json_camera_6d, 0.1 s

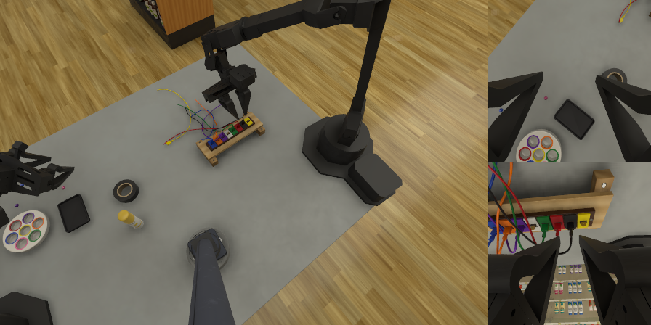R -9 -137 697, 32 76 56, 81 -53 26, 23. L -438 8 576, 19 -10 98, 93 34 -14, 66. Camera 647, 0 -44 -90
{"right": {"position": [-0.009, -0.137, 0.697], "rotation": [-0.495, -0.364, 0.789, 0.806, -0.532, 0.260], "gripper": 0.023}, "left": {"position": [-0.438, 0.008, 0.576], "rotation": [0.315, -0.935, -0.161, 0.930, 0.338, -0.143], "gripper": 0.066}}

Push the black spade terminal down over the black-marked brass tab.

{"right": {"position": [-0.018, -0.153, 0.685], "rotation": [-0.308, -0.488, 0.817, 0.909, -0.405, 0.101], "gripper": 0.023}, "left": {"position": [-0.439, 0.008, 0.576], "rotation": [0.315, -0.935, -0.162, 0.930, 0.338, -0.141], "gripper": 0.066}}
